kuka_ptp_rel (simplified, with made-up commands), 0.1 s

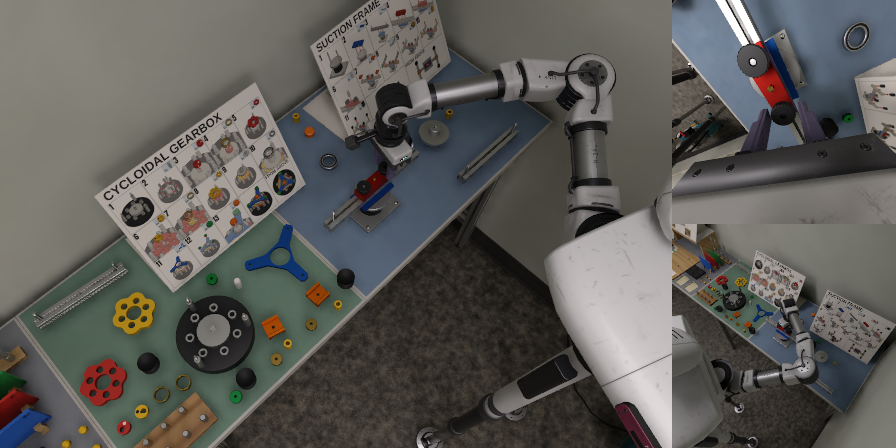R joints 32 106 -93 109 -76 83 157, 673 183 146, 0 -1 -100, 99 15 0, 39. Torso joints 681. Base. Camera 79 569 1227, 41 -19 -89, -39 -92 1

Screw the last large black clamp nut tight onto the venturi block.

PTP_REL {A1 0.02, A2 -0.73, A3 0.51, A4 0.07, A5 -0.67, A6 0.67, A7 -10.27}
GRIP(43.8)
